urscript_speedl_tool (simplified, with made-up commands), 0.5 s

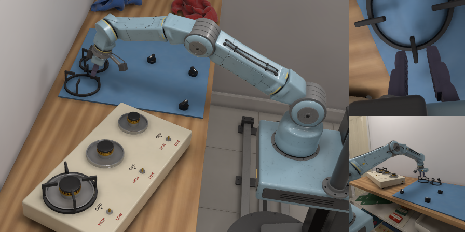R -175 1165 1613, -27 96 4, 17 0 98, 23. Base. Camera 1252, 6 64 77, 100 -9 0

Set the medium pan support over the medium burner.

speedl(in_tool([0.012, -0.004, 0.017, 0.00, 0.00, 0.00]), a=5)
rq_move(174)
set_base([0.000, 0.000, 0.000])
